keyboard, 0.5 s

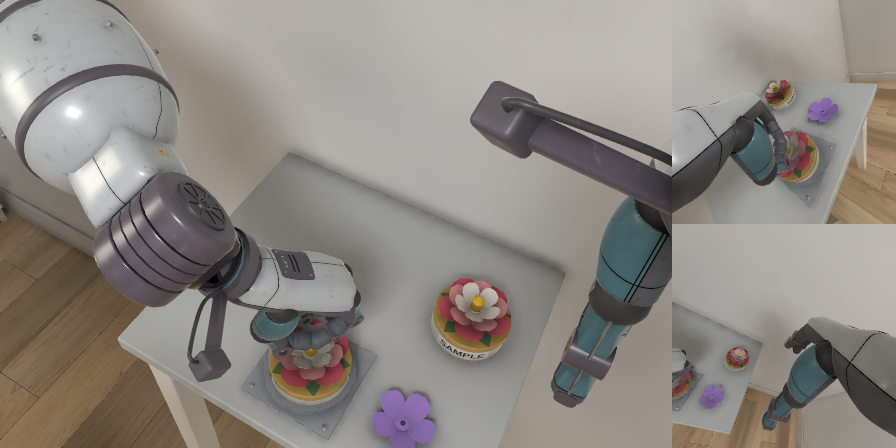R 197 318 204, 0 100 0, 61 0 79, 119, tips 21 -14 152, 30 130 154, 6 130 155. L -6 590 311, 0 100 0, -91 0 -41, 0, tips 24 -50 132, 28 -64 134, 9 -55 80. Camera 1459, 3 77 63, 100 -4 0

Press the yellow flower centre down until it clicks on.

L> r10 w1 middle 0 -1 -1
